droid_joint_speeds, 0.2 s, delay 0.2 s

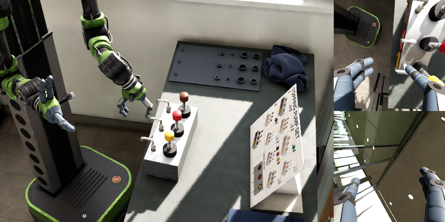R joints 21 -18 142 3 -30 -3, 491 -375 630, 68 -24 69, -65 24 72, 126, tips 0 -75 146, 12 74 147, -12 74 147. L joints -39 2 111 -33 -89 -129, 445 7 237, 0 0 -100, 94 33 0, 69, tips 0 44 146, 12 -43 146, -12 -43 146. Torso joints 793. Base. Camera 1275 -983 1551, -40 58 -71, 84 55 -3

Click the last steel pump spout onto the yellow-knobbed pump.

[0.00, 0.00, 0.00, -0.01, 0.00, 0.01, 0.00, 0.000, 0.000, 0.000, 0.000, 0.000, 0.000, 0.000, 0.000, 0.000, 0.01, -0.01, 0.01, 0.00, 0.00, 0.00, 0.45, 0.000, 0.000, 0.000, 0.000, 0.000, 0.000, 0.000, 0.000, 0.000, 0.000, 0.000, 0.000, 0.00]
